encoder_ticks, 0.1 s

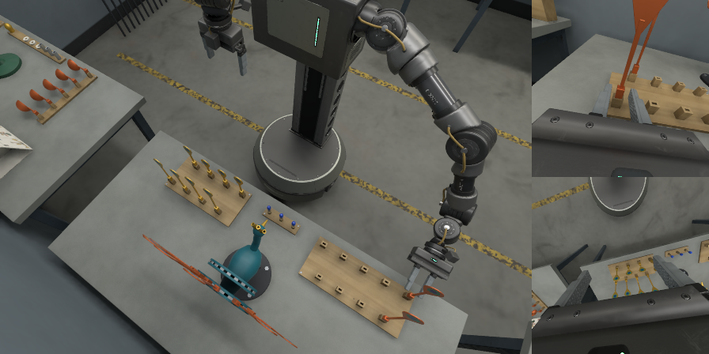R joints 138 13 -100 118 -67 42 -161, 380 -71 414, 0 0 -100, 0 100 0, 110. L joints 43 69 -117 53 55 0 -69, 528 717 51, 96 4 -26, 4 -100 0, 30. Torso joints 693. Base. Camera 841 430 1031, -33 -28 -90, -59 81 -4
3622,2200,915,3389,1283,2528,219,110,2541,2831,720,2646,2671,2053,1263,30,693,0,0,2048

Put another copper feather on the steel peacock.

3623,2200,916,3390,1283,2528,220,110,2541,2806,725,2600,2661,2062,1285,30,693,0,0,2048
